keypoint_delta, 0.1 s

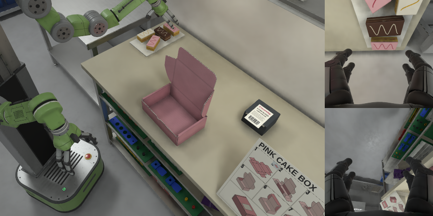R -276 911 482, 22 97 -11, 44 0 90, 120, tips 18 -68 147, 18 68 147, -18 68 147, -18 -68 147. L 49 950 1372, 42 85 31, -60 0 80, 120, tips 18 68 147, 18 -68 146, -18 -68 147, -18 68 147. Base. Camera 1958, 2 79 61, 100 -2 0

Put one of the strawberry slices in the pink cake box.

R500500500498500497502500505t500500500i500500500m500500500r500500500 L508500521494499498501500514t500500500i500500501m500500500r500500500 B500500500
